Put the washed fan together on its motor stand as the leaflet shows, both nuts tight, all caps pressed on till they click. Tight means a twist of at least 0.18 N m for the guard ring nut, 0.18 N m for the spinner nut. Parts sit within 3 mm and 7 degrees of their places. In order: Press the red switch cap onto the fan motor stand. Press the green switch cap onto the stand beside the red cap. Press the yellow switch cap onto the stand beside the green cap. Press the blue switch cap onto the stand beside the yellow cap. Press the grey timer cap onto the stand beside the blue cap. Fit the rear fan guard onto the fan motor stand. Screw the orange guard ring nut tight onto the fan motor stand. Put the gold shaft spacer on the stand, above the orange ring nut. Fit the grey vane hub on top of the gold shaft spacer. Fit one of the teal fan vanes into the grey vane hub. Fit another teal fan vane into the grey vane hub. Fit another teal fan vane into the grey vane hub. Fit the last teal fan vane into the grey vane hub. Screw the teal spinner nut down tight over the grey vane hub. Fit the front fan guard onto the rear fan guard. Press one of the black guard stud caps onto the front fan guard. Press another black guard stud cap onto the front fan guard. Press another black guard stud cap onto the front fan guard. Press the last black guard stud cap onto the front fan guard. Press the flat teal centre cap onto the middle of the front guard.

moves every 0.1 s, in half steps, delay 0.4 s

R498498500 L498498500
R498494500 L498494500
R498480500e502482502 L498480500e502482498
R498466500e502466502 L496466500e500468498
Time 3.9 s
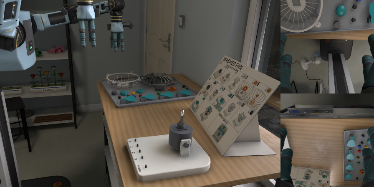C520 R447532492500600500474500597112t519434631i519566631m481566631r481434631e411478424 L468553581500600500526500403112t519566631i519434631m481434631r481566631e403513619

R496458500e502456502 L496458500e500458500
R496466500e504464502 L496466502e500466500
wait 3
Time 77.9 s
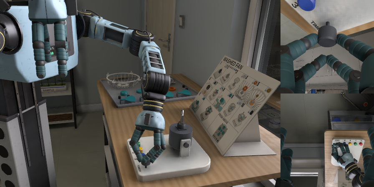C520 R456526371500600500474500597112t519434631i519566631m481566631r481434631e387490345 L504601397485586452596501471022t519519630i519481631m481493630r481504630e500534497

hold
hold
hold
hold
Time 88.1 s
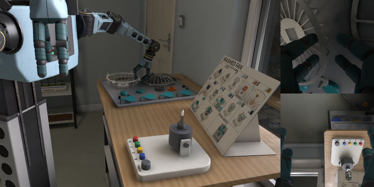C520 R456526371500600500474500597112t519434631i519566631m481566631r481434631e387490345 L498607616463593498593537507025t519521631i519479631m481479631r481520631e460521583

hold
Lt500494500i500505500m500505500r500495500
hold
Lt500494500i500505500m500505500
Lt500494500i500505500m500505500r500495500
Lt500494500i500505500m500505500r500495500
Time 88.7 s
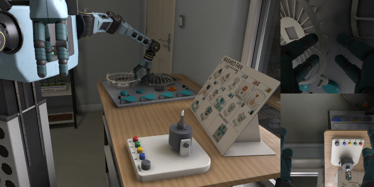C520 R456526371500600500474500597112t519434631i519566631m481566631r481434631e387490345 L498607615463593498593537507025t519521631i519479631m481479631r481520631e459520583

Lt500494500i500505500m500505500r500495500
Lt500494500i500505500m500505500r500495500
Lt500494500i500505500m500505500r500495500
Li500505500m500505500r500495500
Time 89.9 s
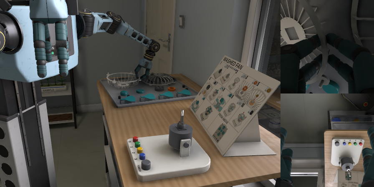C520 R456526371500600500474500597112t519434631i519566631m481566631r481434631e387490345 L498607615463593498593537507000t519504631i519492631m481493631r481506630e459520583

hold
hold
hold
hold
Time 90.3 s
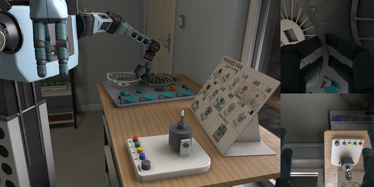C520 R456526372500600500474500597112t519434631i519566631m481566631r481434631e387490345 L498607615463593498593537507000t520501629i519493630m481496629r481504629e459520583

L496492500
L496486500
L498478500
L498470500t498486492
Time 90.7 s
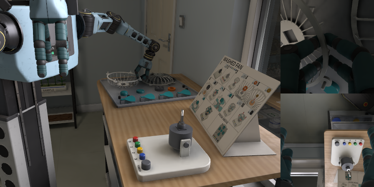C520 R456526372500600500474500597112t519434631i519566631m481566631r481434631e387490345 L498607615463593498593537507000t520501629i519493630m481496629r481504629e459520583

L498460500
L498452498
L496450500t498486491i500528483m500524485r500477485e480502504
L496452498t498484489i500531479m500527481r500474482
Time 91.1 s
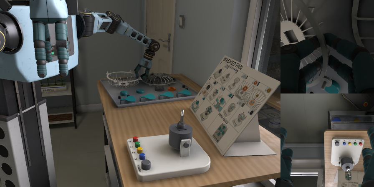C520 R456526372500600500474500597112t519434631i519566631m481566631r481434631e387490345 L498606615463593498593537507000t520501629i519492631m481496629r481504629e458520584

L498466498t498481487i500534476m500530478r500471479
Lt498480486i500535474m500531476r500469477
hold
hold
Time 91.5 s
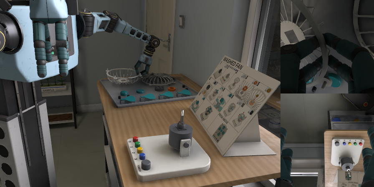C520 R456526372500600500474500597112t519434631i519566631m481566631r481434631e387490345 L498599616463593498593537507000t520500629i519492631m481495629r481504629e455519585

L496496500500500502500t498482488
Li500535474
Lr500470477
L498494498
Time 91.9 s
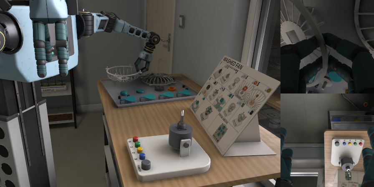C520 R456526371500600500474500597112t519434631i519566631m481566631r481434631e387490345 L498596615463593498593537507000t521499628i519492631m481496629r481503629e453520585

L499478490500504500500m500532476
L502460478500510500500i500537473
L508444444500526502500
L515436407498546502500
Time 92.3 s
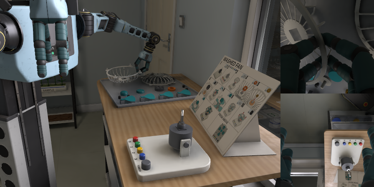C520 R456526372500600500474500597112t519434631i519566631m481566631r481434631e387490345 L498595616463593498593537507000t521499627i519491631m481495630r481504629e453520585

L523432370498564502500
L527432346498576502500
L529434330498584504500e500496502
L527436326498586504500e520502496
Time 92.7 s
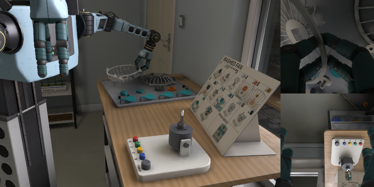C520 R456526372500600500474500597112t519434631i519566631m481566631r481434631e387490345 L499591613463593500593537503000t521499627i519491632m481494630r481504629e451519586

L528438324498588504500e541504492
L528438324498588504500e561504488
L528440322500588504500
L528440322500590504500
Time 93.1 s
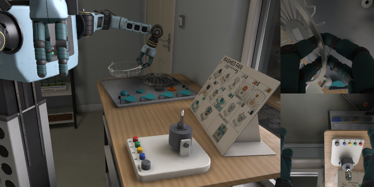C520 R456526371500600500474500597112t519434631i519566631m481566631r481434631e387490345 L503581593465593513588537470000t521499627i519491632m481494630r481504629e447517586

L526442322500590504500
L524444321499590506500
Re502500500 L520448321500590504500e621478434
L514452319500590504500
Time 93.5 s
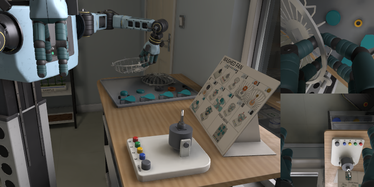C520 R456526371500600500474500597112t519434631i519566631m481566631r481434631e387490345 L508572566473592527565538434000t521499627i519491632m481494630r481504629e454518585

L508456318500592504500
L502462317502594504500e613444393
L498470315502594502500e600424381
L492476316502594502500e583402370
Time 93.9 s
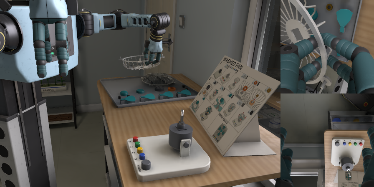C520 R456526371500600500474500597112t519434631i519566631m481566631r481434631e387490345 L513564540487592537527539412000t521499627i519491632m481494630r481504629e471517578

L488482318502594502500e568404360
L484486320502594502500e554420357
L482490319500594500500
L482492319500594500500
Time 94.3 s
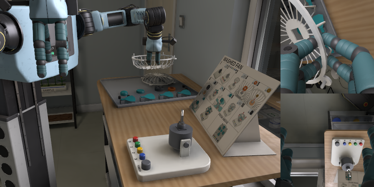C520 R456526371500600500474500597112t519434631i519566631m481566631r481434631e387490345 L515558512504592540483540410000t521498627i519491632m481494630r481504629e488510563

L482494317500594500500
L480494317500596500500
L480496317500596500500
L480496319500596500500
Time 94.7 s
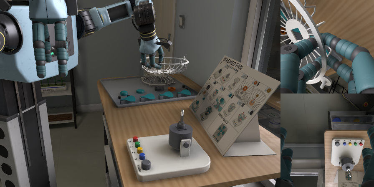C520 R456526371500600500474500597112t519434631i519566631m481566631r481434631e387490345 L513556485522591535443541429000t521498627i519491632m481494630r481504629e498497542

L483498331500590500500e493500387
L485502348498582498500
L487510384498562498500
L492518421498544498500
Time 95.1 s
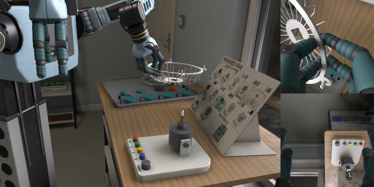C520 R456526371500600500474500597112t519434631i519566631m481566631r481434631e387490345 L512555457536591521416541465000t521498627i519491632m481494630r481504629e502495521

L494518457
hold
hold
hold
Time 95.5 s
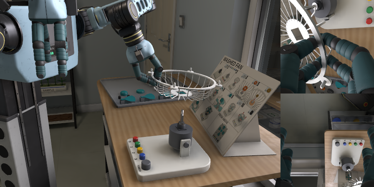C520 R456526371500600500474500597112t519434631i519566631m481566631r481434631e387490345 L509555433541591505409541504000t521498627i519491632m481494630r481504629e500495505

L498498500498502498500
hold
hold
L498506504501502494500
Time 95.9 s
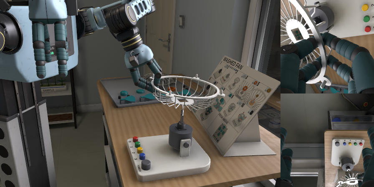C520 R456526371500600500474500597112t519434631i519566631m481566631r481434631e387490345 L509557427542591501410541513000t521498627i519491632m481494630r481504629e500496501

L496512504501504490500
L494520501503506486500
L494522501503508486500
L496530502503506488500
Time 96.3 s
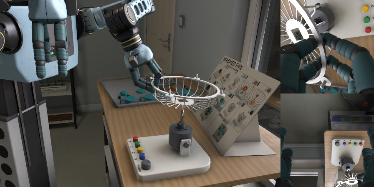C520 R456526371500600500474500597112t519434631i519566631m481566631r481434631e387490345 L509557427542591500410542513000t521498627i519491632m481494630r481504629e500496501

L498540502
L498550504
L498556504
L498558504
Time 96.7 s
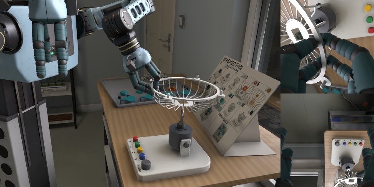C520 R456526371500600500474500597112t519434631i519566631m481566631r481434631e387490345 L509560427547588500413546516000t521498627i519491632m481494630r481504629e500497500

L498554504
L498548502
L498536502
L498524504
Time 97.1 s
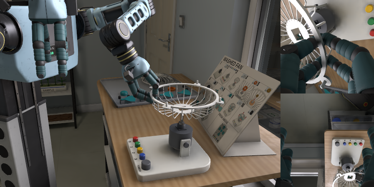C520 R456526371500600500474500597112t519434631i519566631m481566631r481434631e387490345 L509567427550587500415549518000t521498627i519491632m481494630r481504629e500499498

hold
hold
hold
hold
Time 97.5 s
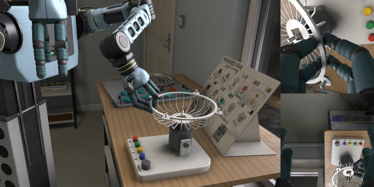C520 R456526371500600500474500597112t519434631i519566631m481566631r481434631e387490345 L509574427550587500415549518000t521498627i519491632m481494630r481504629e501503497

hold
hold
L500498504
hold
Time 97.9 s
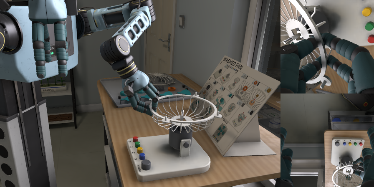C520 R456526371500600500474500597112t519434631i519566631m481566631r481434631e387490345 L508576427550587500415549518000t521498627i519491632m481494630r481504629e501504497

hold
L500500504
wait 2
L497510508497500494500
L497522510493500489500
L495528510
L495528510
L495524506
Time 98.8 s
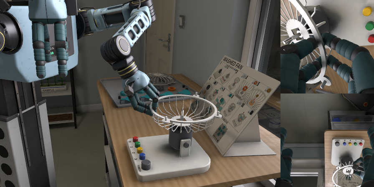C520 R456526371500600500474500597112t519434631i519566631m481566631r481434631e387490345 L509576427550587500415549518000t521498627i519491632m481494630r481504629e501504497

L496522504
L498518504
L498512502
L500508502
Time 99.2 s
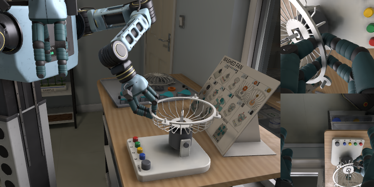C520 R456526371500600500474500597112t519434631i519566631m481566631r481434631e387490345 L508580428553585498417553517000t521498627i519491632m481494630r481504629e501505497

L502504502
L504502500
L504500500502500500500
L504498500502500502500
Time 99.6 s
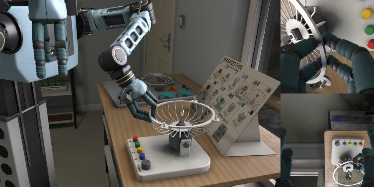C520 R456526371500600500474500597112t519434631i519566631m481566631r481434631e387490345 L508583428553585498417553517000t521498627i519491632m481494630r481504629e501507496

L504498500504500504500
L504496500503500506500
hold
hold
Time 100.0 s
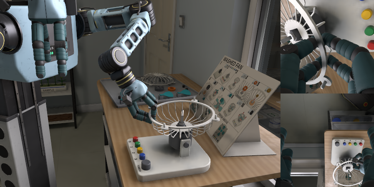C520 R456526371500600500474500597112t519434631i519566631m481566631r481434631e387490345 L508584428553585498417553517000t521498627i519491632m481495630r481504629e501507496

hold
hold
L502494502500500500500
L502488504
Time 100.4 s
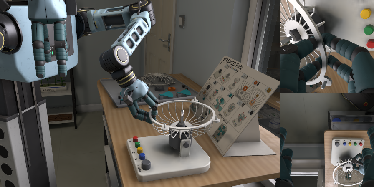C520 R456526371500600500474500597112t519434631i519566631m481566631r481434631e387490345 L508583428551586499415550518000t521498627i519491632m481495630r481504629e501507496

L502484504
L502482504
hold
L498490502
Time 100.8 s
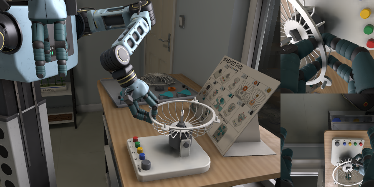C520 R456526371500600500474500597112t519434631i519566631m481566631r481434631e387490345 L509583427550586499415550518000t521498627i519491632m481495630r481504629e501507496

hold
hold
hold
L495508506497500492500
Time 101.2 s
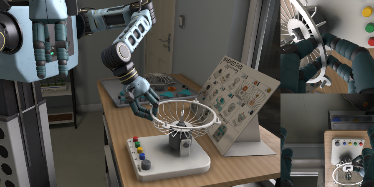C520 R456526371500600500474500597112t519434631i519566631m481566631r481434631e387490345 L509581428550587500415549518000t521498627i519491632m481494630r481504629e501506497

L491516507493500487500
L489520507493500487500
L493516505
L498508502498500496500
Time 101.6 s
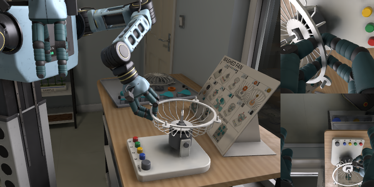C520 R456526371500600500474500597112t519434631i519566631m481566631r481434631e387490345 L509581428550586500415549518000t521498627i519491632m481494630r481504629e501506497

hold
L502502500
L502500500502500500500
L502498500502500502500
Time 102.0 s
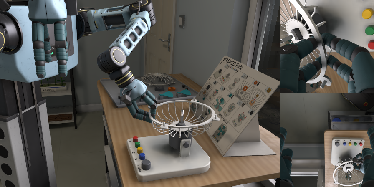C520 R456526371500600500474500597112t519434631i519566631m481566631r481434631e387490345 L508583428555584497418555517000t521498627i519491632m481494630r481504629e501506496

L504498500504500504500
L502498500503500506500
L502498502
L502498502502500504500
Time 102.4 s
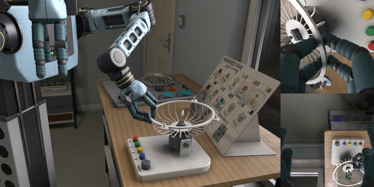C520 R456526371500600500474500597112t519434631i519566631m481566631r481434631e387490345 L508584428555583498418555517000t521498627i519491632m481495630r481504629e501507495

hold
hold
hold
hold
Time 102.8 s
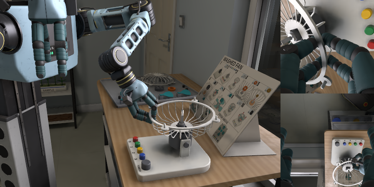C520 R456526371500600500474500597112t519434631i519566631m481566631r481434631e387490345 L508583428553585499416552518000t521498627i519491632m481495630r481504629e501507495

L500492502
L500486502
L500482502
L500482504
hold
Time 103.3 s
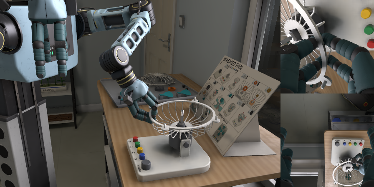C520 R456526371500600500474500597112t519434631i519566631m481566631r481434631e387490345 L508583428552586499416551518000t521498627i519491632m481495630r481504629e501507496

hold
hold
hold
hold
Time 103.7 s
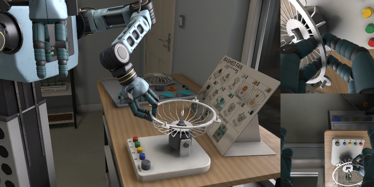C520 R456526371500600500474499597112t519434631i519566631m481566631r481434631e387490345 L509581428551586499416551518000t521498627i519491632m481494630r481504629e501506496

L496504502496496498500
L492510499492494499500
L492514499492494499500
L494512501
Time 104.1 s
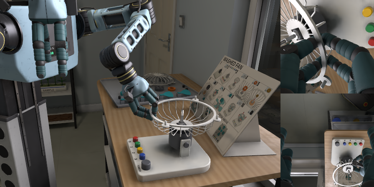C520 R456526371500600500474500597112t519434631i519566631m481566631r481434631e387490345 L509581428551586499416551518000t521498627i519491632m481494630r481504629e501506496

L498508502
L502504502
L504502500500500500500
L504500498
